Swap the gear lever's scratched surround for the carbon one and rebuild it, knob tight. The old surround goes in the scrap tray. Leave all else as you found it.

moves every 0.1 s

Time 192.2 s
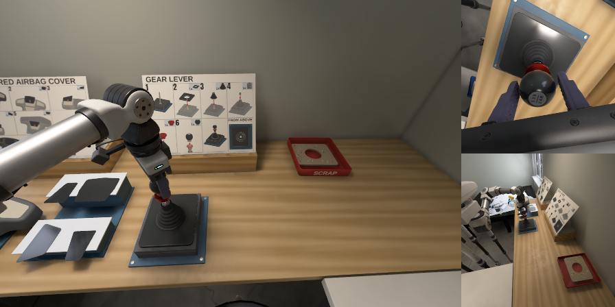C539 R454596333500600500435500576056e418547250

R500500500500503500460
R500500500500508500460
R499500500500526500490
R499500500500543500490
R499500500500551500490e492524508
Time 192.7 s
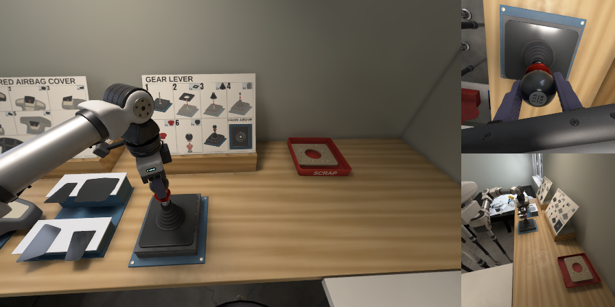C539 R454596333500600500458500591046e417551251

R499500501501553500500e494520507
R499500501501553500500e499505502
R499500501501553500500e500502500
R499500501501553499500e500499498
R499500501501553499500
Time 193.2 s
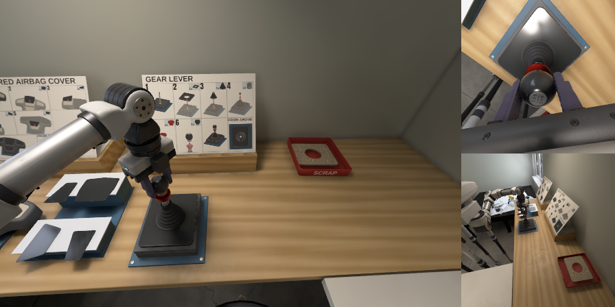C539 R454596333500600499561501579046e415555253

R500500501501553499500e500500499
R500500501501553499500e500501499
R500500501501553499500e500498497
R500500501501553499500e499503499
R500500501501553498500e500499497
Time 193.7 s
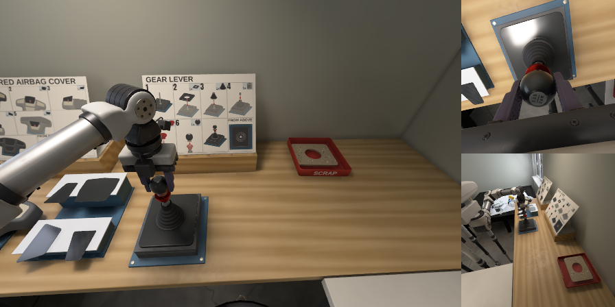C539 R454596333499600500600501503046e415556253

R500500501501553498500e499503498
R500500501500553498500e499502499
R500500501500554499500e499503501
R500500501500553499500e500500500
R500500501500553499500e500500500
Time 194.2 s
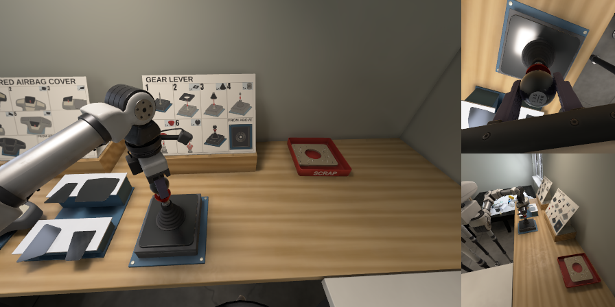C539 R454596333499600501549501413046e415556253

R500500501500553499500e501498500
R500500500500553499500e500501500
R500500500500553499500e499505502
R500500500500553500500e500500501
R500500501500553500500e500499501
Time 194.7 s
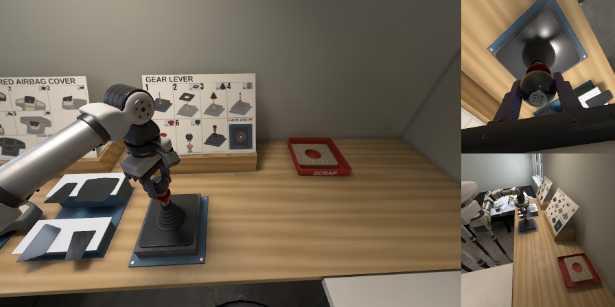C539 R454596333500600500463500407046e415556252

R500500501500553500500e501497500
R500500500500554500500e500500500
R500500500500554500500e501497499
R500500500500553500500
R500500500500549500500e497513505
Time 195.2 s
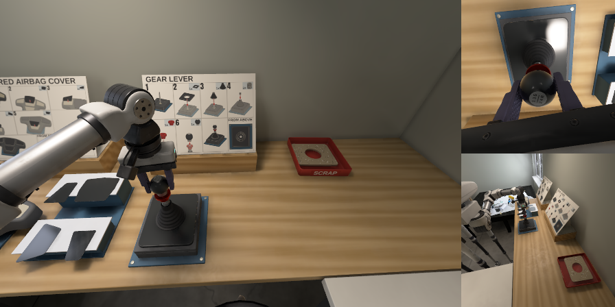C539 R454596333500600500400500490046e415557253

R500500501500531500500
R500500501500512500500
hold
hold
R500500500500500500500
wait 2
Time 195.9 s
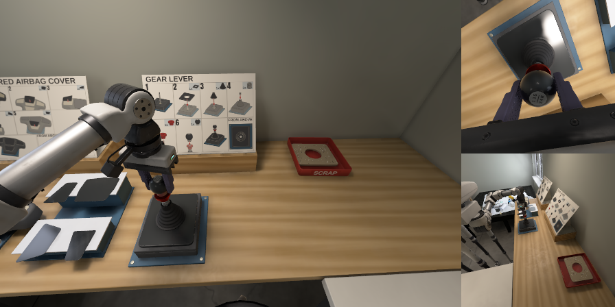C539 R454596333500600500402500519046e414559254

hold
R500500500500500500510
hold
hold
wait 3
R500500500500498500500
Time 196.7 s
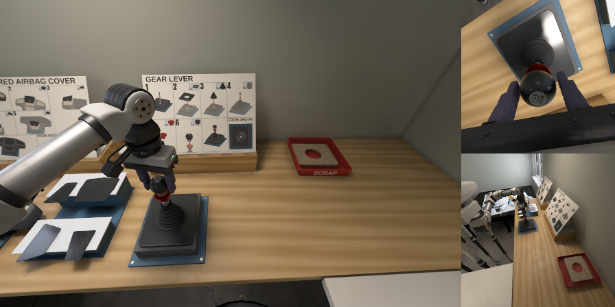C539 R454596333500600500402500519056e414559254

R500500500500481500500
R500500500500460500500
R500500500500449500500
R499500500500447500500e507477492
R499500500500446500500
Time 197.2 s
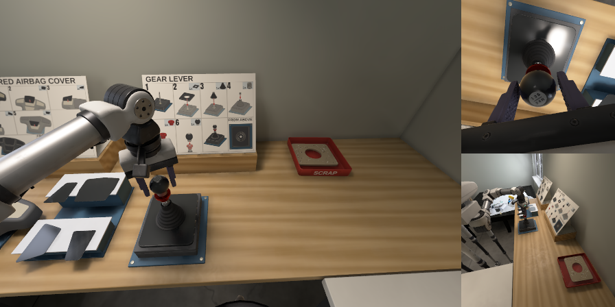C539 R453596333500600500417500444056e416552251

R500500500500446500500e506484495
R500500500500447500500e502494498
R500500500500447500500e500499499
R500500500500446499500e500500500
R500500500500446499500e501499499
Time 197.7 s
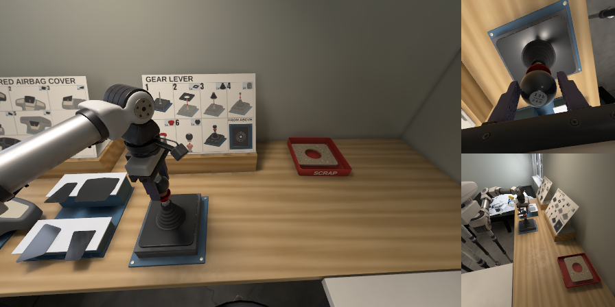C539 R454596333500600500503500400056e418547250

R500500500499447500500e501498500
R500500500499447500500e499503502
R500500500500446500500e500500500
R500500500500446500500e499502500
R500500500499446500500e501498500
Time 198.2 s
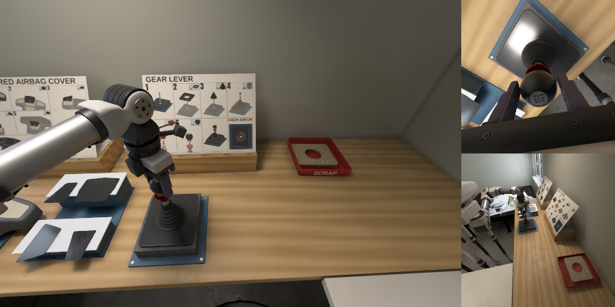C539 R453596333500600500580500440056e418548250

R500500500499447500500e500500501
R500500500500447501500e501497499
R500500500500446500500e500500500
R500500500499446500500e500499499
R500500500499447500500e499503501
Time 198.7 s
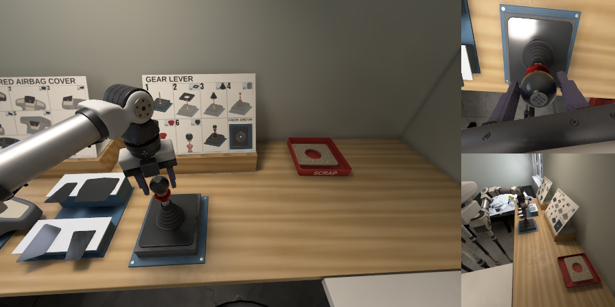C539 R454596333500600500590500544056e418547250

R500500500500447500500e501499499
R500500500500446500500e500501500
R500500500499446500500e499502501
R500500500499447500500e499502502
R500500500499446501500e500499500
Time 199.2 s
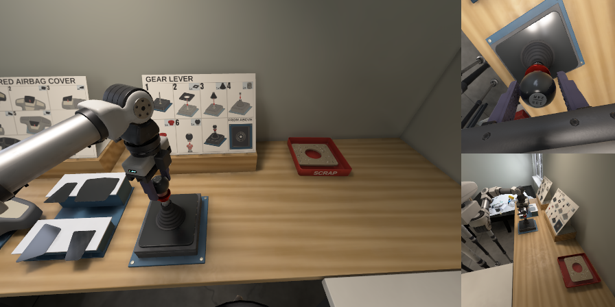C539 R453596333500600500512500599056e418548250

R500500500500446501500e500500500
R500500500500447500500
R500500500500448500500e501497499
R500500500499464500500
Re499503502
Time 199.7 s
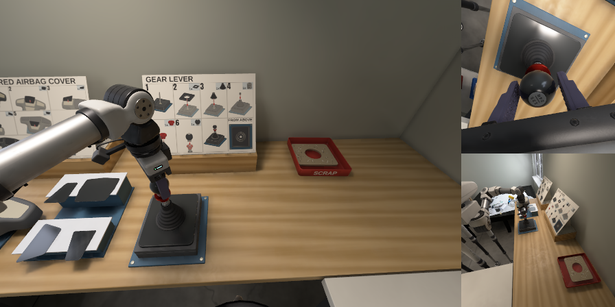C539 R453596333500600500436500576056e418546250

R500500500500497500500
hold
hold
R500500500500501500460
R500500500500502500460
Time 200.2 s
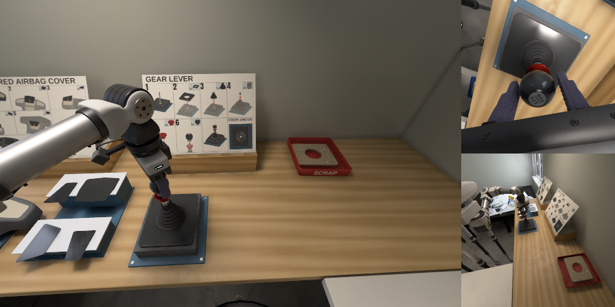C539 R453596333500600500435500576056e418546250

R500500500500503500460
R500500500500508500500
R500500500500525500500
R499500501501543500460
R499500501501552500490
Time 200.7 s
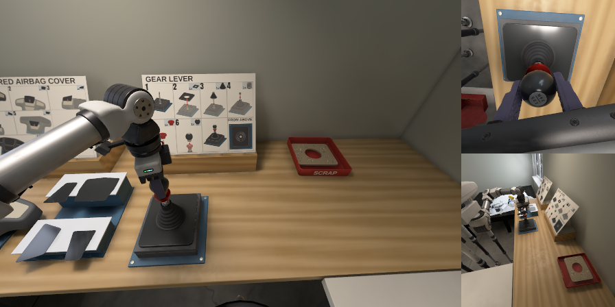C539 R454596333500600500476500597046e417551251

R499500501501553500490
R499500501501553500490e497511503
R499500501501553500500e498507501
R499500501501553499500e500499498
R499500501501553499500e499502499
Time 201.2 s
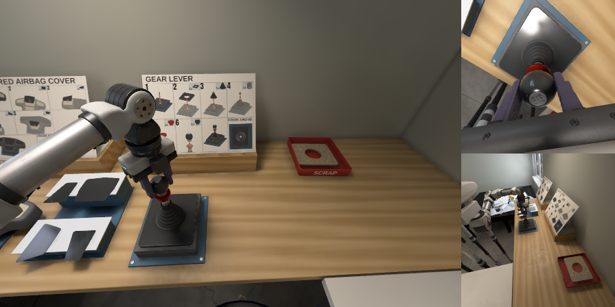C539 R454596333499600499568501573046e415556253

R500500501501553499500e500498497
R500500501501553499500e499502498
R500500501501553498500e499502498
R500500501501553498500e499504499
R500500501501553498500e500501498
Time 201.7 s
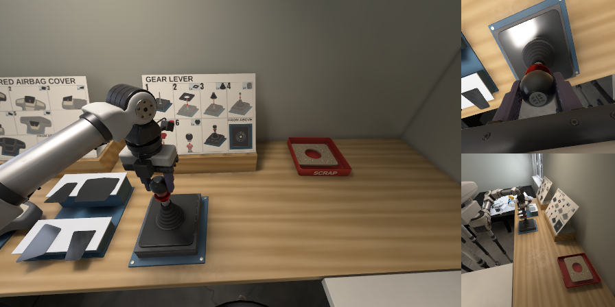C539 R453596333498600500600501493046e415556253

R500500501501553498500e499503498
R500500501500553498500e499501498
R500500501500553498500e500500499
R500500501500553498500e499505501
R500500501499553498500e499502501
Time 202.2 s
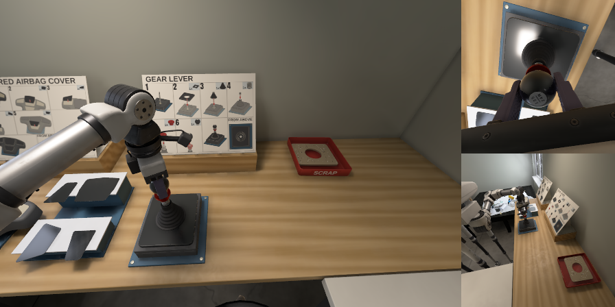C539 R454596333499600501540501408046e415556252

R500500500499553499500e500500501
R500500500499553499500e501497500
R500500500499553499500
R500500500499553500500e500500502
R500500501500553500500e500500502
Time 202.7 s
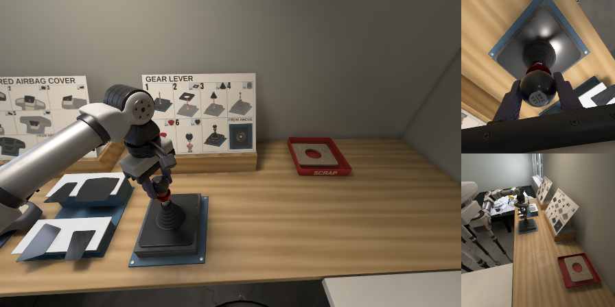C539 R454596333500600501446501416046e415557253

R500500500500553500500e502494500
R499500501500554500500e500500501
R499500500500553500500e501496499
R499500501500553500500e500500501
R500500501501550500500
